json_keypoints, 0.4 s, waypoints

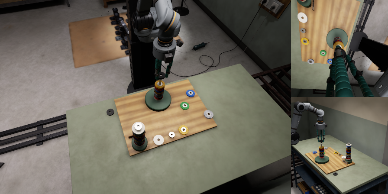R 492 -103 269, 0 0 -100, -57 -82 0, 44. Base. Camera 1012 -372 914, -53 19 -83, 33 94 0
{"arm": {"points": [492.1, -103.1, 389.1, 510.9, -76.7, 269.2, 474.1, -129.4, 269.0]}, "base": [0.0, 0.0, 0.000]}

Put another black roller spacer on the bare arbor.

{"arm": {"points": [492.6, -103.5, 385.4, 510.1, -78.9, 265.6, 476.6, -126.9, 265.2]}, "base": [0.0, -0.1, 0.000]}
